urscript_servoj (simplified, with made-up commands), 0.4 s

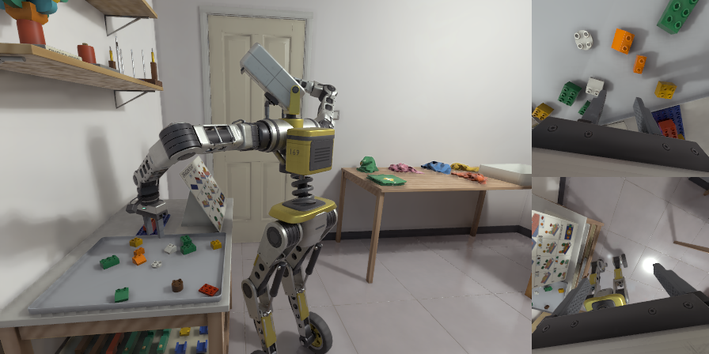R joints 148 46 -112 104 -47 103 -125, 345 -205 466, 0 0 -100, 0 -100 0, 110. L joints 80 112 -111 110 -92 60 107, 207 514 73, 2 -7 -100, 93 36 -1, 48. Torso joints 421. Base. Camera -688 777 503, 72 -64 -25, -66 -75 1
right: servoj([2.5860, 0.8018, -1.9516, 1.8074, -0.8248, 1.7940, -2.1868])
right: rq_move(0)
left: servoj([1.3921, 1.9627, -1.9290, 1.9249, -1.6133, 1.0406, 1.8759])
left: rq_move(143)
set_torso([0.421])
set_base([0.000, 0.000, 0.0000])

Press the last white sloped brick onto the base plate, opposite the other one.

left: servoj([1.3300, 2.0811, -1.9949, 2.0360, -1.6636, 0.9365, 1.7855])
